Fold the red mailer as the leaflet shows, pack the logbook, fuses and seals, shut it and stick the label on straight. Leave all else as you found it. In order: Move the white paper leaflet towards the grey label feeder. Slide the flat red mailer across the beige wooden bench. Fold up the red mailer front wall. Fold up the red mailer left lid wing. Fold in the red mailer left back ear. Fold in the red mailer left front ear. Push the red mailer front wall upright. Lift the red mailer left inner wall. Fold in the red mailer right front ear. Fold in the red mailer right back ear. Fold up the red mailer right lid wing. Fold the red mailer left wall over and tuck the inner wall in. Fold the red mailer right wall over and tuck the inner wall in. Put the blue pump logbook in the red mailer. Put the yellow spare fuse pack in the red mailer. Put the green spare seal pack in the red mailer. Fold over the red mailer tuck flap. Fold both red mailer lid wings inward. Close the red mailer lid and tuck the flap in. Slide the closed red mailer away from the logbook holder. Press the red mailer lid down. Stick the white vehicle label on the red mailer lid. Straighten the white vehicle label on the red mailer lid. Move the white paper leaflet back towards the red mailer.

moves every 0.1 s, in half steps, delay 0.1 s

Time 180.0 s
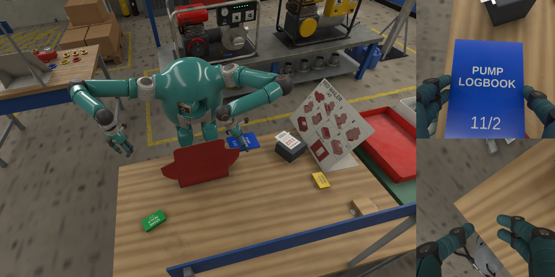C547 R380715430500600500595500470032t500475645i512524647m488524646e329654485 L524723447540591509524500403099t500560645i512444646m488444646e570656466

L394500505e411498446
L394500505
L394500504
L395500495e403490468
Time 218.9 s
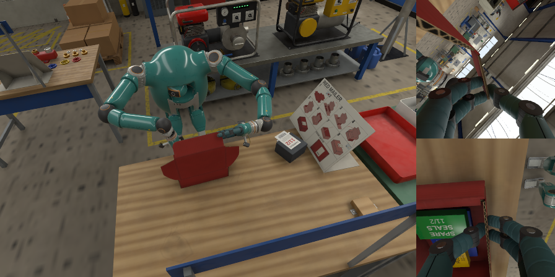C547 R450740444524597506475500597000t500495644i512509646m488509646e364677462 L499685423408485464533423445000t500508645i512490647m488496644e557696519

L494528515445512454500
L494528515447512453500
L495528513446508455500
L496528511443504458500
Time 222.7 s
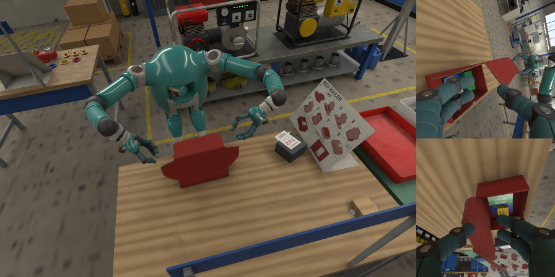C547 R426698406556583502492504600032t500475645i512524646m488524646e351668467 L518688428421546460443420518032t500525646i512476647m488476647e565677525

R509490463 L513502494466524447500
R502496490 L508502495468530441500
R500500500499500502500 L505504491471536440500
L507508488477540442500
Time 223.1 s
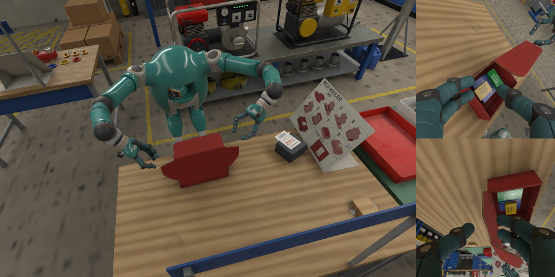C547 R428696399557582501493504600032t500475645i512524646m488524646e362666463 L521689427438568461424460551032t500525646i512476647m488476647e562669522

L508514484482546444500
R500500500 L508516484486548446500
L504514484488550445500
L502512488493542455500
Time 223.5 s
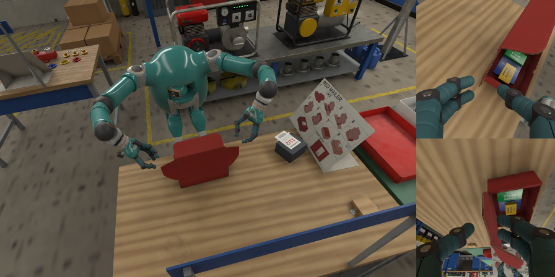C547 R428696398556583501493504600032t500475645i512524646m488524646e363666463 L523692424455584469435493576032t500525646i512476647m488476647e556665515

L501506492498522478500
L503502499500506494500
hold
hold
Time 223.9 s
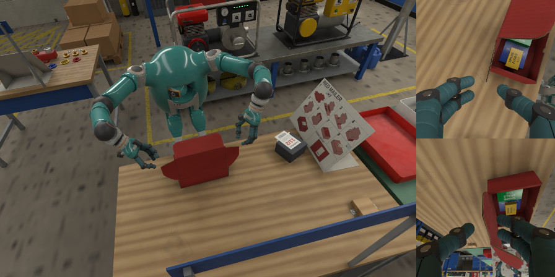C547 R428696399556583501493504600032t500475645i512524646m488524646e363666463 L524694423464589474447503585032t500525646i512476647m488476647e550662510

R512516496500498500500t500505500i500496500m500496500e510500497 L489518496499498502500t500495500i500505500m500505500
R524532492500496500500 L481536493499496502500
R529538491t500505500i500496500m500496500 L482542491500496500500t500495500i500505500m500505500
R523532496t500505500i500496500m500496500 L486532491t500495500i500505500m500505500
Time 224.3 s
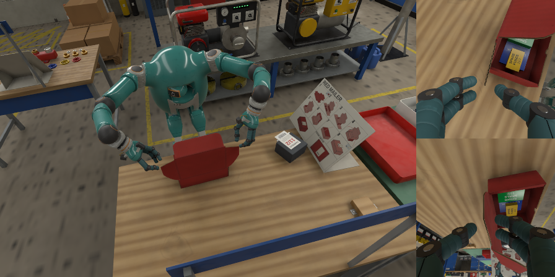C547 R432701397556583502491504600023t500480645i512520646m488520646e366668462 L521699422464589473445503584023t500520646i512481647m488481647e550665510

R519528501i500496500m500496500 L486530491t500497499i500502499m500502499
R517524500i500496500m500496500 L488526491t500490497i500507498m500507498
R513516500t500502499i500499500m500499500 L494516493t500498500i500502500m500502500
Rt500507498i500496499m500496499 Lt500494498i500505499m500505499
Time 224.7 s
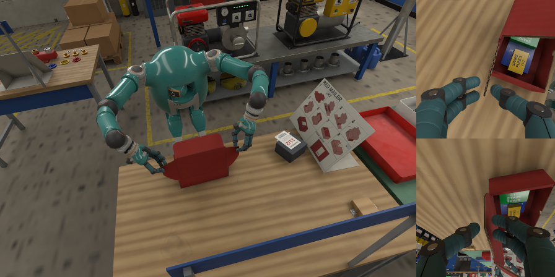C547 R435706398556583502491504599016t500483645i512516646m488517646e367670462 L519704420464589473445504584011t500513644i512485645m488485645e550667509

Rt500501500i500499500m500499500 Lt500501501i500500501m500500501
Rt500504499i500497499m500497499 L499500502t500503501i500499501m500499501
Rt500497501i500500501m500500501
Rt500502501i500498501m500498501 Lt500498501i500503500m500503500
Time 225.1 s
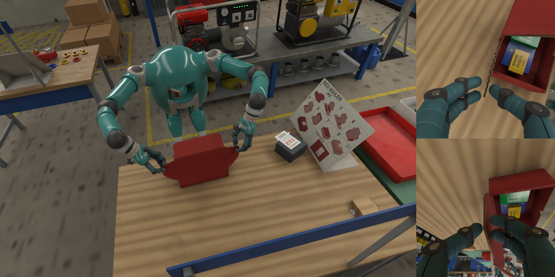C547 R436706398556583502491504600010t500487644i512514646m488514646e367670462 L519705420464589473445504583011t500514645i512486646m488486646e550668509

Rt500502501i500497501m500497501 Li500505500m500505500
Rt500504501i500495500m500495500 Lt500496500
Rt500504500i500495500m500494500 Lt500495500i500505500m500505500
Rt500505500i500495500m500494500 Lt500495500i500505500m500505500
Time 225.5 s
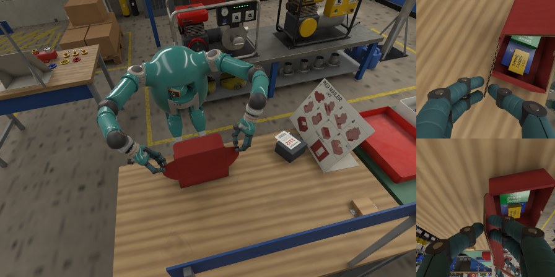C547 R436707398556583502491504600005t500490646i512511647m488512647e367670462 L519705420464589473445504583004t500511645i512490647m488490647e550668509

Rt500505500i500495500m500500499 Lt500495500i500505500m500500499
Rt500504498i500497499m500495498 Lt500496498i500503499m500504498
Rt500513493i500491495m500488494 Lt500487493i500508495m500512494
Rt500520487i500484491m500481491 Lt500480487i500515491m500519491
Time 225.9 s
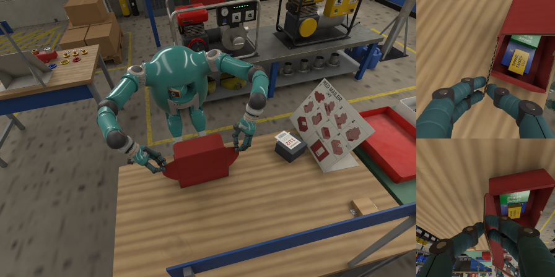C547 R436706398556583502491504600000t500492646i512508647m488510647e367670462 L519705420464589473445504583000t500508646i512493647m488490647e550668509

Rt500522486i500483491m500480490 Lt500479487i500516491m500520490
Lt500479488
Rt500521488
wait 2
R497500501500504500500 L499500502500496500500
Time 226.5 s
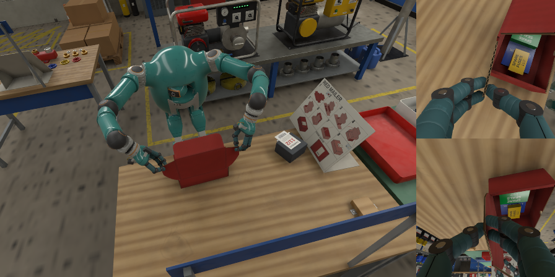C547 R436707398556583502491504599000t500493645i512507646m488509646e367670462 L519705420464589473445504584000t500507644i512494645m488491646e550668509

R498500512500522500500 L494500511499480502500
R498500523498540499500 L485500522499464502500e536486537
R499502532499550497500 L479500528499456502500e536482541
R502502535501552496500 L477500528497454503500e529486532
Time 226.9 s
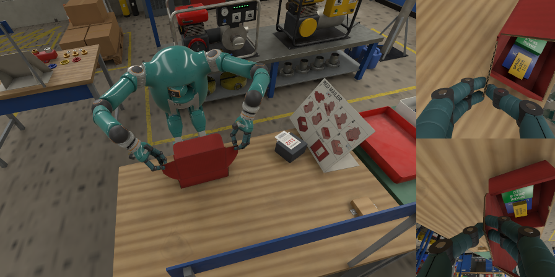C547 R435707401556582490510505599000t500493645i512506646m488509646e359670464 L517705423470589466431504572000t500507644i512495645m488491646e554667513

R506504534500552496500 L472504524497452503500
R512506536497550497500 L468504522495454502500
R515508540497550497500 L464506523495454502500
R518510539497550497500e488480508 L465508521495454502500
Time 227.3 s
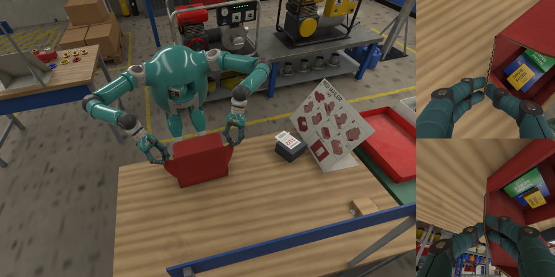C547 R436707408550581469546505588000t500493645i512506646m488508646e346667469 L512705428483588455410505544000t500507644i512494646m488492646e559664519

R520512537495552496500e501480503 L463510518493454502500
R523514536494552493500 L463512514490454503500
R527514531492550493500 L462512511490454505500
R527518531493550491500t500522487m500483492 L462516511490456505500
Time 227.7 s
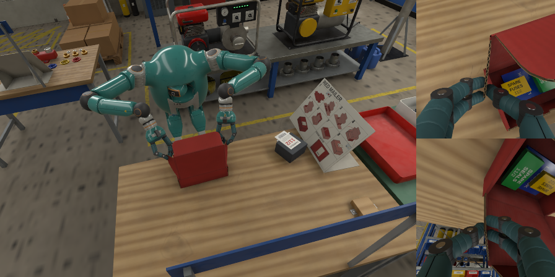C547 R440708416538577449576506565000t500493645i512507646m488507646e345663470 L506707433499584446401505510000t500507644i512493646m488492646e558661518

R529520530492550488500 L462518511487458506500
R529524530488548487500 L464524512483460506500
R526532529481542487500 L467532515477466504500i500519491m500517492
R521540531476534485500i500481491m500484493 L471540521472474500500
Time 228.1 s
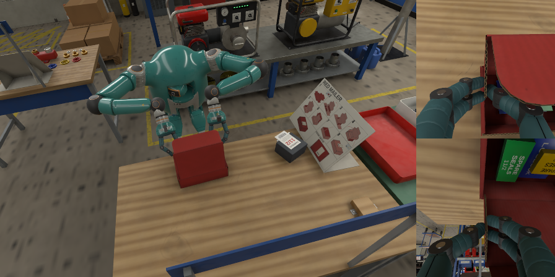C547 R444711423523570432594502534000t500493644i512508646m488507646e354666466 L499710436514578439402501479000t500507644i512493646m488493645e554663513

R510550531471520487500 L480548525469486497500
R498558529466508489500 L488554527467496492500
R488564526462498494500i500479489m500486493e501560498 L494558528468504488500e503546497
R484562520465494498500 L498554523473508488500
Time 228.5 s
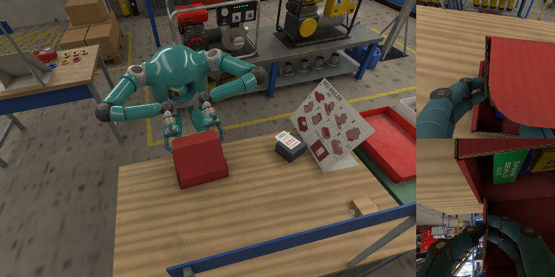C547 R445720430521550416597498523000t500493644i512509647m488506646e360677463 L496719442522560423404498471000t500507644i512493645m488493646e552670511

R490544511478494501500 L501534515482506491500
R496520500
L499502497
Li500517492
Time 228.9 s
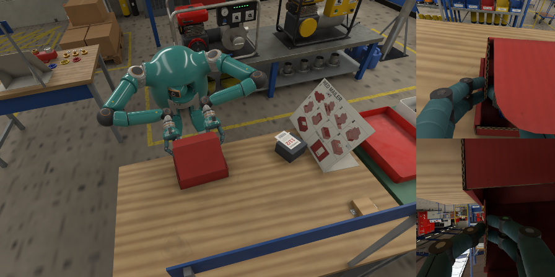C547 R443726433525537411596499527000t500494644i512509647m488506645e359684464 L496725444522550416404499474000t500507645i512493645m488493646e553677511

R500500500500500500500
hold
hold
hold
R500500500500500500500
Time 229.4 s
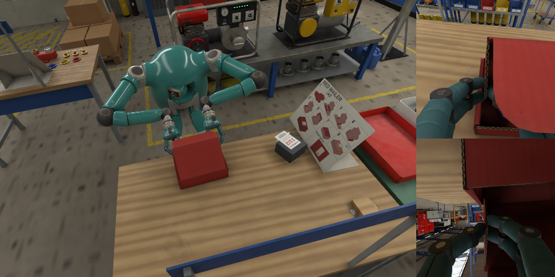C547 R443725433525537410596499527000t500494644i512508647m488507645e359684464 L496724444522550416404499474000t500507645i512493645m488493646e553677511

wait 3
Rt500520489m500487495
Rt500510495i500490495m500493497
Rt500499500i500501500m500499500
Rt500498500i500502500m500501500 L499504497
Rt500498500i500503500m500503500
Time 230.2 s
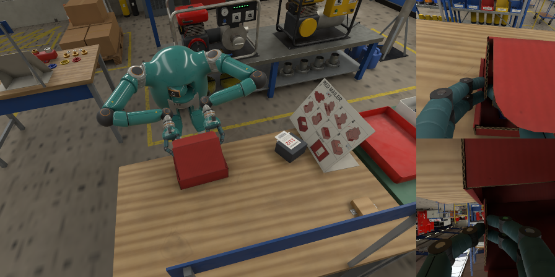C547 R443725433525536410596499527000t500492645i512509647m488507646e358684464 L496724444522550416404499474000t500507645i512493645m488493646e553677511

Rt500498500i500504500m500504500
Rt500492500i500508500m500509500
Rt500481500i500515500m500517501
Rt500472499i500522500m500522501
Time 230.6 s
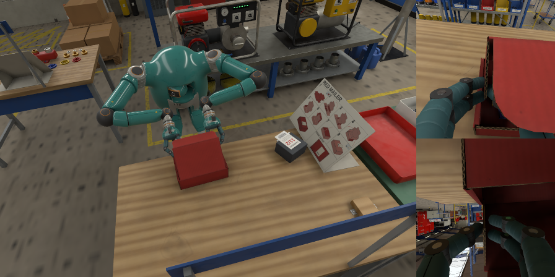C547 R443725433525536410596499527009t500487645i512514647m488512646e358684464 L496724444522550416404499474000t500507645i512493645m488493646e553677511

Rt500467498i500525500m500525501
Rt500473499i500527499m500528499
Rt500484500i500520499m500521499
Rt500494501m500513499
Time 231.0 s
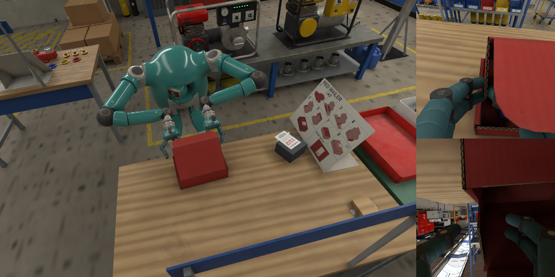C547 R443725433525536410596499527072t500452645i512541647m488540647e359684464 L496724444522550416404499474000t500507645i512493645m488493646e553677511

Ri500505500
hold
hold
Lt500479487i500516493
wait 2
R497502514509502505500
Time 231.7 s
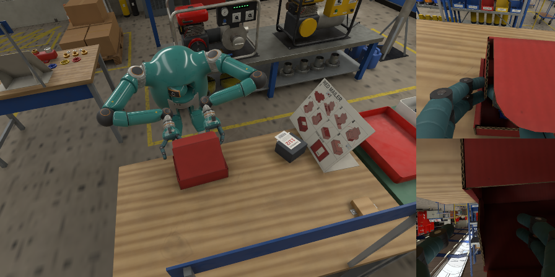C547 R443725433525536410596499527090t500446645i512553647m488553646e359684464 L496724444522550416404499474000t500507644i512493645m488493646e553677511

R491504537519502507500
R486502544521502508500
R484500532517502506500
R475496514512508507500
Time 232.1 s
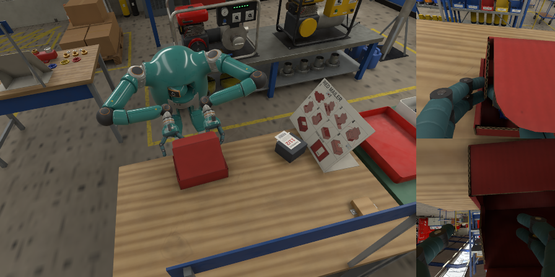C547 R441726439523546414597500526090t500446645i512553647m488553646e359683464 L496724444522550416404499474000t500507644i512493645m488493646e553677511

R462498499510514508500
R440496482510522512500e481474506
R415492471512528515500e461468513
R411484465515528510500e447462521
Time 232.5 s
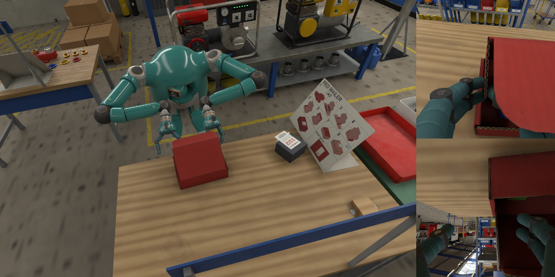C547 R433725439511555417598505516090t500446645i512553647m488553646e356679465 L496724444522550416404499474000t500507644i512493645m488493646e553677511

R418478463519524501500e440460529
R437470464525524484500m500491501 Lt500478487i500514495
R461464468534526466500m500477504
R476458472539528453500m500465507 Lt500475486i500511495m500511494
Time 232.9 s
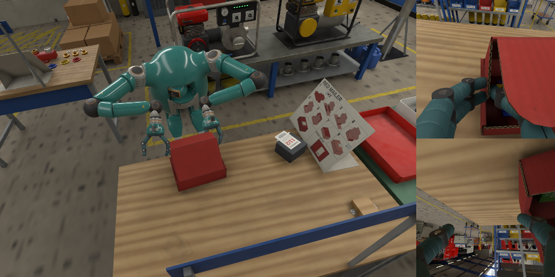C547 R417722433498567426600505501104t500446645i512553647m488580640e344671470 L494724444521550416403498475000t500511645i512496645m488497645e552677510

R482456474541530447500m500459508 Li500514492m500511494
R481456472539534446500m500452508
R478454468538536444500m500447508
R473452464539538442500m500441506 Lt500466483i500509495m500503498
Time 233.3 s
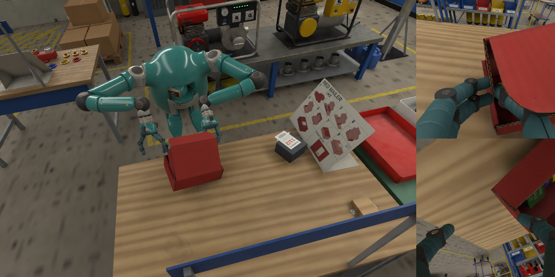C547 R418715430513586450596477484106t500446645i512553647m488585638e337667476 L492723443518549415403497477000t500519648i512501643m488506640e552677510

R468448460539544440500m500438504 Li500505497
R494460481542534439500m500487501e471494526 Lt500470485i500510495m500507496
R504466482542530445500t500501500m500517502 Lt500473486m500512493
R522468487543530452500m500524502
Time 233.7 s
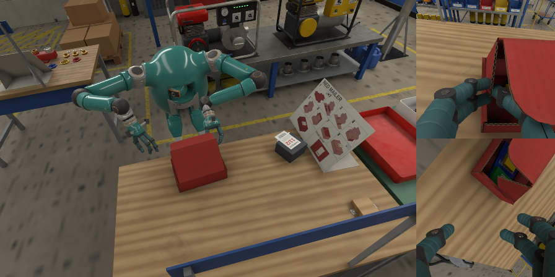C547 R414706425537588471575453452078t500446646i512553647m488528645e330665481 L495724444522550416403499474000t500514647i512500642m488502642e553677511

R541472494545530459500m500517500
R570476502548534473500
R598480511552538487500
R619482518555538495500t500499500e595492439
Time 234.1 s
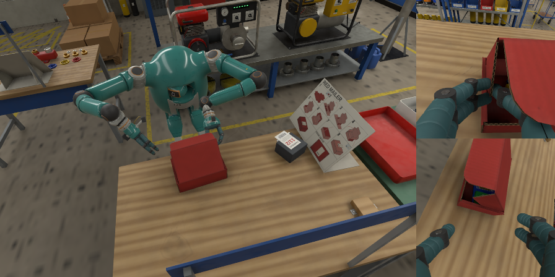C547 R423700423556582488546458422089t500446646i512553647m488552647e334667477 L495724444522550416403499474000t500514647i512501642m488502641e553677511

R623482520556538497500 Lt500474486m500513492
R619486518553538500500
R621494519553538500500
R616510520543534505500
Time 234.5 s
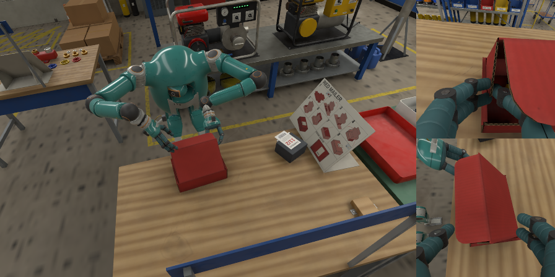C547 R448696428556582507520494402090t500446646i512553647m488553647e355666466 L495724444522550416403499474000t500514647i512501642m488502641e553677511

R611536522533526514500e603494481
R592548521522518517500e592498487 Lt500474487m500514491
R570546517514512514500
R540544508507508509500
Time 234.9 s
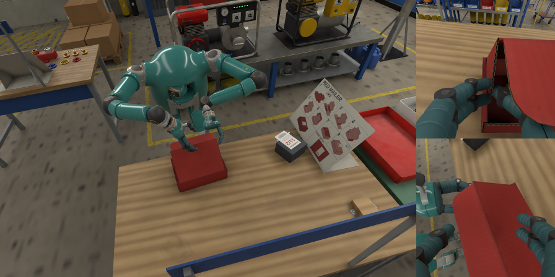C547 R473703433550584518498522402090t500446646i512553647m488553647e381666460 L496724444522550416403499474000t500514647i512501642m488502641e553677511

R516542502
R503532499
R498514499500500500500
Lt500475488m500515490
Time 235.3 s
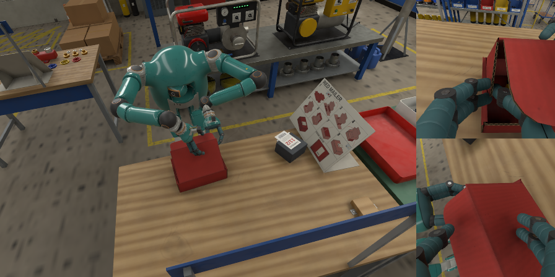C547 R477711434548585519495524403090t500446646i512553647m488553647e383669460 L495724444522550416403499474000t500514647i512501642m488502641e553677511

hold
Lt500476488
Lt500488496i500505498m500507496
Lt500500499i500500501m500499500
Lt500501499i500498500m500498500
Lt500502499i500497500m500496501
Lt500503500i500496500m500495501
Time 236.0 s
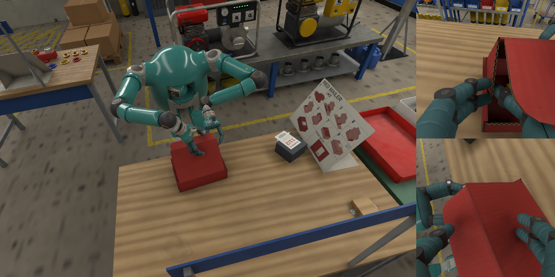C547 R477711434548585519495524403090t500446646i512553647m488553647e383669460 L496725444522550417403499474000t500517648i512500643m488502641e553677511

Lt500502499i500493501m500492502
Lt500500499i500491503m500490504
Lt500497499i500491504m500491504
Lt500497499m500493503
